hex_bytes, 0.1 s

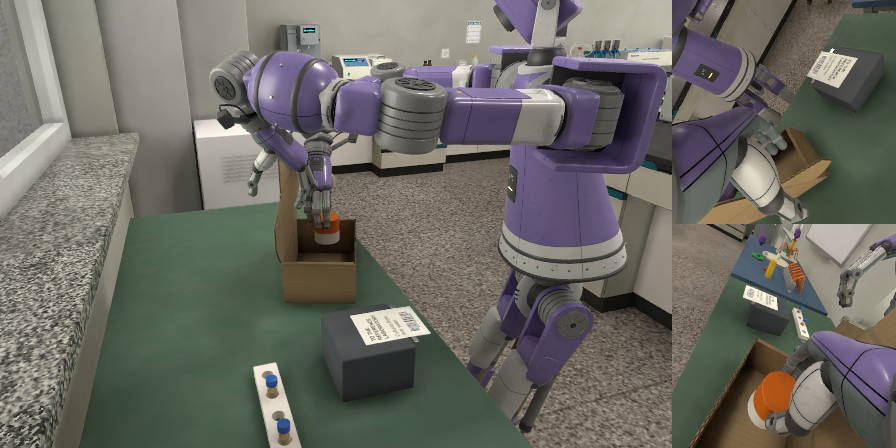R -25 410 1005, 8 100 -4, -11 -3 -99, 49, tips 15 16 124, 21 81 125, 4 79 125, -12 74 122. L -111 300 843, -27 94 23, -96 -27 -2, 71, tips 15 -3 125, 21 -88 125, 4 -90 125, -12 -90 122. Base. Camera 1455, 0 39 92, 100 1 0

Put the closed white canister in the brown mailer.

7F07F98E5800800800A6F8008008008008008008008008008008008008008008008008008007DD800800800800823800800817800800818800800800800
